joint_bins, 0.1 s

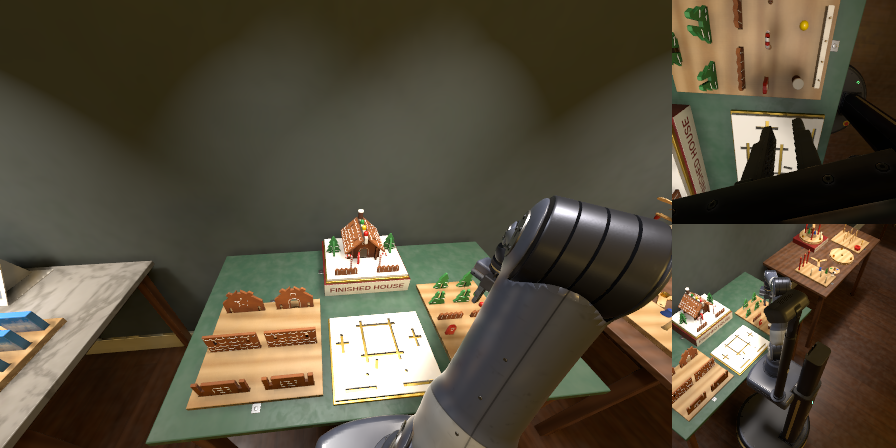R joints 46 29 86 2 71 23, 358 -300 237, -4 9 -99, -94 -34 1, 22. Torso joints 581. Base. Camera 28 143 782, 81 -9 -59, -11 -99 0

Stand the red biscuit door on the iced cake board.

126 137 131 131 114 146 50 128 128 128 128
